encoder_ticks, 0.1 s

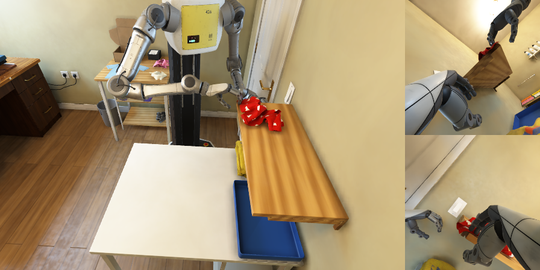R joints 24 45 -58 125 1 -23 44, 518 -4 1135, 36 54 -76, 43 63 65, 45, tips 14 20 134, 24 82 136, 6 82 136, -11 82 131. L joints -17 19 -25 110 39 18 -30, 526 196 1007, 89 -23 -40, -39 11 -92, 42, tips 14 -22 134, 25 -80 135, 7 -80 136, -11 -81 131. Torso joints 939. Base. Camera 1244 -554 1697, -67 35 -65, 44 90 4
2325,2560,1388,3473,2062,1790,2543,45,14,20,134,24,82,136,6,82,136,-11,82,131,1858,2261,1767,3303,2496,2256,1701,42,14,-22,134,25,-80,135,7,-80,136,-11,-81,131,939,0,0,2048

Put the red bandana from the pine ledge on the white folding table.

2321,2555,1383,3481,2056,1778,2542,43,13,20,134,24,81,136,6,78,135,-11,82,131,1858,2261,1767,3303,2496,2255,1701,42,14,-21,134,24,-80,136,7,-80,136,-11,-81,131,939,0,0,2048
